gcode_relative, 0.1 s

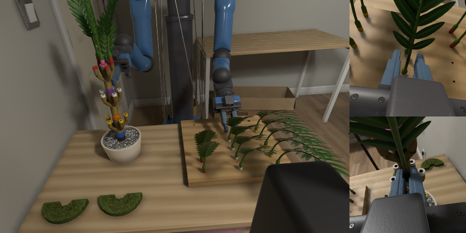R 584 -324 989, 94 -17 -30, -18 -98 0, 11. L 667 82 794, 82 -5 -57, -6 -100 0, 26. Base. Camera 1266 -165 1264, -84 6 -55, 11 99 -6

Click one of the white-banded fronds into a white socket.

T1 G91 G1 X0.3 Y0.9 Z-0.1 A0.0 B0.0 C0.0 S0.5
